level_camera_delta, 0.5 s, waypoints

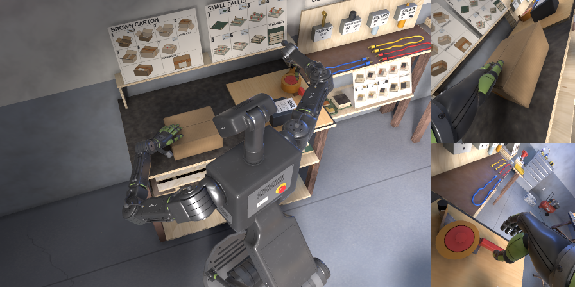R 373 1330 1515, -1 100 0, 95 1 30, 52, tips 15 13 125, 21 80 126, 4 80 125, -13 81 122, -27 83 110. L -294 1415 1151, 10 96 24, -42 26 -87, 31, tips 56 -104 74, 27 -144 96, 4 -155 100, -18 -145 97, -40 -124 85. Base. Camera 1481, -4 77 63, 100 6 0

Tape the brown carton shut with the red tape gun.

R499553501500500500499t500500500m500500500r500500500l500500500 L500509498495500501485t499500500i500504504m498509510r501502502 B500500500
